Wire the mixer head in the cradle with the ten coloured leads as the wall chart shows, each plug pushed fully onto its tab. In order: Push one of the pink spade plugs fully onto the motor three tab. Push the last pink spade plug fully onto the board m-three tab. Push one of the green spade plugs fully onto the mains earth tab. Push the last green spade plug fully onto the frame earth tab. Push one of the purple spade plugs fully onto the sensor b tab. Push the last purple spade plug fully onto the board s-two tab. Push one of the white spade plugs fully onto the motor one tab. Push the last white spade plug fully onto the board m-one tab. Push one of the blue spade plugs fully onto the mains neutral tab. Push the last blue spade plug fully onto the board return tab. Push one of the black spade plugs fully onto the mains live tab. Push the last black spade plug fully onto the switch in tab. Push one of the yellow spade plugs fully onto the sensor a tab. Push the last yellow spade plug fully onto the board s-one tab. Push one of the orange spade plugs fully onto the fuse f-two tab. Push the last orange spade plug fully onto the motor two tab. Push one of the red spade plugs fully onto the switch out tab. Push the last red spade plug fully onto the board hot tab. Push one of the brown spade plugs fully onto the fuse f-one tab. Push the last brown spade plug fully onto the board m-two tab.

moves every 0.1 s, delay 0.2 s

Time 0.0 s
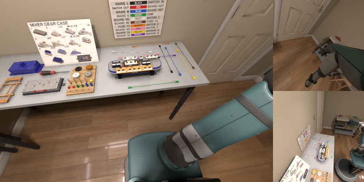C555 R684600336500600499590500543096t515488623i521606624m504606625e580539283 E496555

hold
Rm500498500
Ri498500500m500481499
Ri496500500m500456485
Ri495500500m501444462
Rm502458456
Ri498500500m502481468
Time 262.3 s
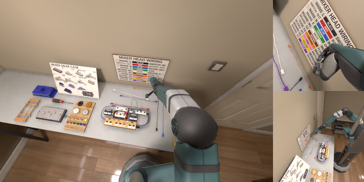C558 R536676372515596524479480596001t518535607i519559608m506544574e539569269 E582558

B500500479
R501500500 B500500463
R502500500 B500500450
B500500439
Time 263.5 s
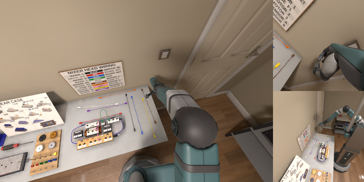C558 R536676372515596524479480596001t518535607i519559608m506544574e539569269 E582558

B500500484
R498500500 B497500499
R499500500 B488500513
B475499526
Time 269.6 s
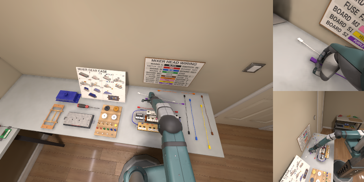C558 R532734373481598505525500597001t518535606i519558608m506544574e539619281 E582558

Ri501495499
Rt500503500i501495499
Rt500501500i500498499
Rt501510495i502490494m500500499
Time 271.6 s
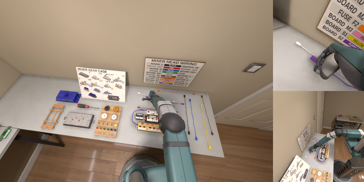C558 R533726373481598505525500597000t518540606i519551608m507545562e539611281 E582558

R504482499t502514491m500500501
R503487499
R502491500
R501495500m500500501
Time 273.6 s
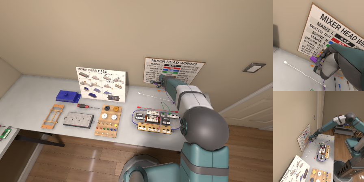C558 R544667371482598506531500595000t518539607i519551608m507545562e544567267 E582558

R464478501503485493500
R454493502504482491500
R449502503505481491500
R448504502506481491500
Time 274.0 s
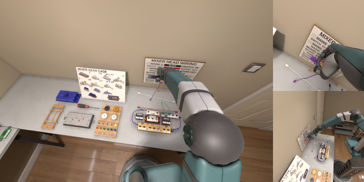C558 R537652372488599507518495598000t518539607i519551608m507545562e540559262 E582558

R448505501506482491500t502516490i503486490
R448504501506482491500
R448505502507482491500t502514491i503487491
R452509501507483491500t502516490i503486490
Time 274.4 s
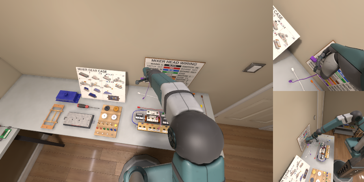C558 R516653373499599513489487598000t518539607i519551608m507545562e532560262 E582558

R472519500506487492500
R495529499505492493500t502514491i503487491
R518533498503498496500t502516490i503486490
R532531497502503498500t502514491i503487491
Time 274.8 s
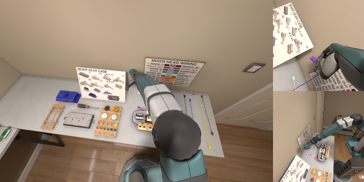C558 R499658374508597523463481591000t518539607i519551608m507545563e525564264 E582558

R537528492502504498500
R537527486503502496500
R534524476505498492500
R530521467507494488500
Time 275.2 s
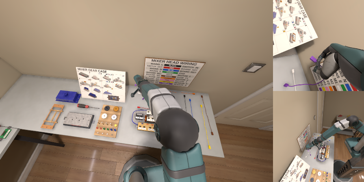C558 R510671372513596527463480591000t518539607i519551608m507545563e528569267 E582558

R524516460508490485500
R519514455509488482500t502516490i503486490
R511512455510486479500t503518488i504483487
R504512457511484478500t503521485i504481485
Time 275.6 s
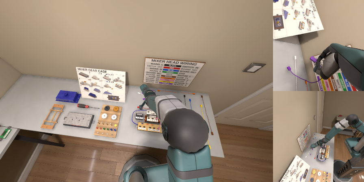C558 R522680360525589537453478585000t518539607i519551608m507545563e532566266 E582558

R496510462512483477500t504523483i505479483
R490509467512483477500t504525480i506477480
R485508472512483477500t505527478i506476478
R482507475513484477500t504526479i506477479
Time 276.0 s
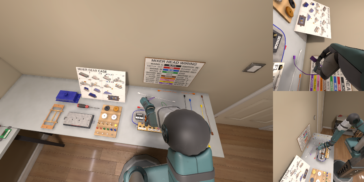C558 R525684342540571558429484568000t518540607i519551608m507545563e530565266 E582558

R482507479512485480500t504524482i506479482
R484507481511488482500t503520486i504482486m500500499
R487507483509490485500t502517489i503485489
R490508486508492488500t502514491i503487491
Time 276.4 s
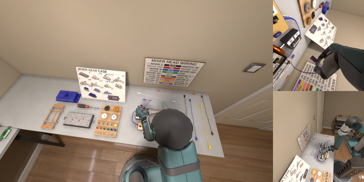C558 R518686332543544579412500548000t518540607i519551608m507545563e524572268 E582558

R493509489506495492500
R496509492503497495500m500500501
hold
hold
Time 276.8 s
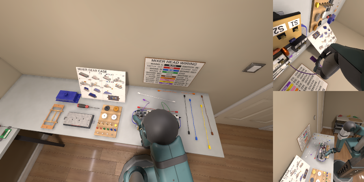C558 R513689326539526588408512537000t518539607i519551608m507545562e519580272 E582558

hold
R500500500
hold
hold
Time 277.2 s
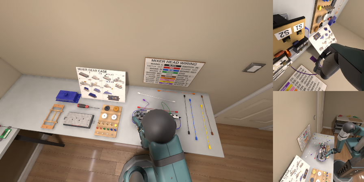C558 R513690325538526589408513536000t518539607i519551608m507545562e519581272 E582558

hold
hold
hold
hold
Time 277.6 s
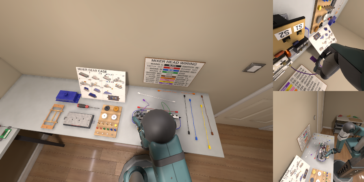C558 R513690325539526589408513536000t518539607i519551608m507545562e519581272 E582558

hold
hold
hold
hold
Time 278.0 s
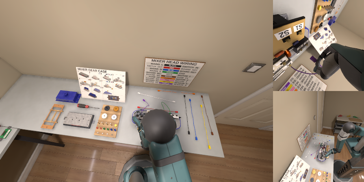C558 R513690325539526589408513536000t518539607i519551608m507545562e519581272 E582558

hold
hold
hold
R500505500501499499500
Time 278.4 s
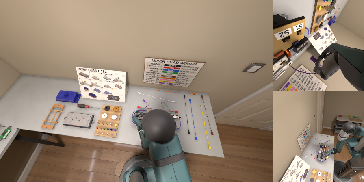C558 R513690325539526589408513536000t518539607i519551608m507545562e519581272 E582558

R499510499501499498500
R499514499501499497500
R499516500501499497500
R500516500
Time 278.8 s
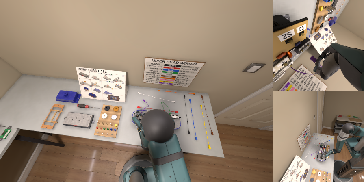C558 R513693325538524589408514536000t518539607i519551608m507545562e518585273 E582558

R500513500
R500510499
R499507499
R499505499
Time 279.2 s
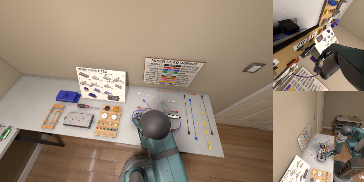C558 R513699325538522590408516535000t518539607i519551608m507545562e518590275 E582558

R500505500
Rt502516490i503486489
Rt503518488i504483487
Rt503521485i504481484
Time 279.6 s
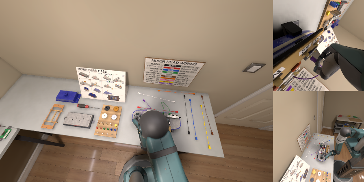C558 R513701326538522590408516535000t518539607i519551608m507545562e518592276 E582558

Rt504523483i505479482
Rt504525480i506477480
Rt504527478i506476477
Rt505527478
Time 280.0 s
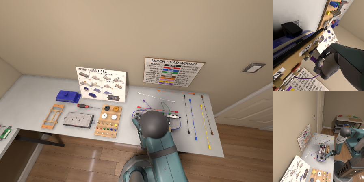C558 R513701326538522590408516535000t518540607i519551608m507545563e518592276 E582558

R501504499
R501506499
R501508500
R501509500
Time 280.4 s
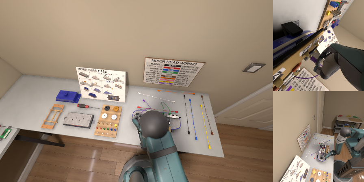C558 R513701326538522590408516535000t518540607i519551608m507545563e518593276 E582558

R501511499
R501512499
hold
R502511498499500499500
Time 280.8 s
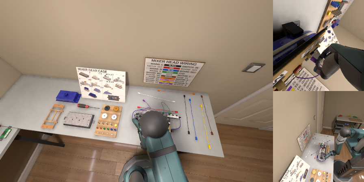C558 R513702326538522590408515535000t518540607i519551608m507545563e518594277 E582558

hold
R501508500
hold
R501510500
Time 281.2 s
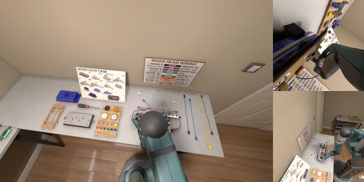C558 R513703326538522590408516535000t518540607i519551608m507545563e517595277 E582558

R501513500
hold
hold
R501508500
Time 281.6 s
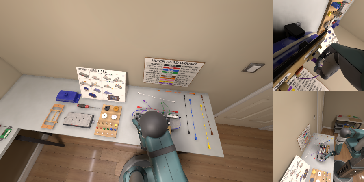C558 R512703327538521590408515535000t518540607i519551608m507545563e517595277 E582558

R500504500
R500500500
R500498500
R501498500
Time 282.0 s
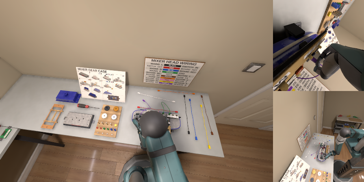C558 R512703326538522590408516535000t518540607i519551608m507545563e517594276 E582558

hold
R500500500t504526479i506477479
R500501500t504523483i505479483m500500499
Rt503519486i504482486m500501498
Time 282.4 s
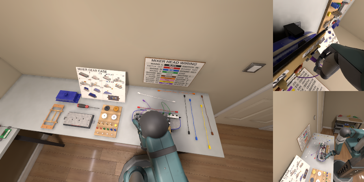C558 R513702325538523590408516535000t518540607i519551608m507545563e518593276 E582558

Rt502516490i503486490
Rt502514491i503487491
Rm500500501
Rm500499501
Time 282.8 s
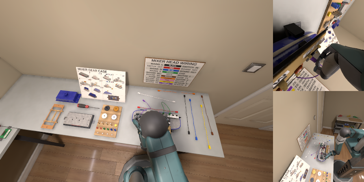C558 R513702325538522590408516535000t518540607i519551608m507546561e518594276 E582558

Rt502513491i503488491m500500502
Rt501505495i501497495m500501503
Rt500495499i499507498m499499509
Rt500491501i499512499
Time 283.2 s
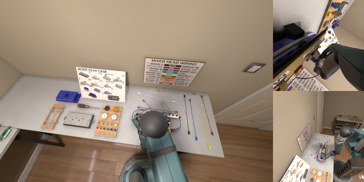C558 R513702325538522590408516535000t518539607i519551608m507546562e518594276 E582558

Rt500490502i498512501
Rt500494500i499507501m500500502
R500500500m500500502
Rt500500499m500500502
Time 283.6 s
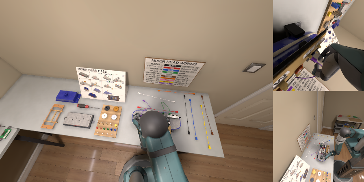C558 R513703325538522590408516535008t518531607i518563607m506544570e518594276 E582558

R499498497m500500502
R496495491500499500500i500499500m500500502
R494487485499498501500
R493477483497499504500
R495468486493501509500m500499501
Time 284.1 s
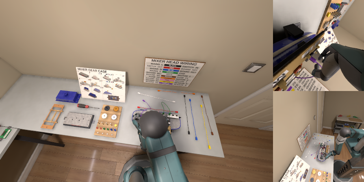C558 R512702324537522590407516534009t518530606i518564608m506544573e517593275 E582558

R496460492488505515500
R498460497484509520500
R500468500482512523500
R502476503483514524500
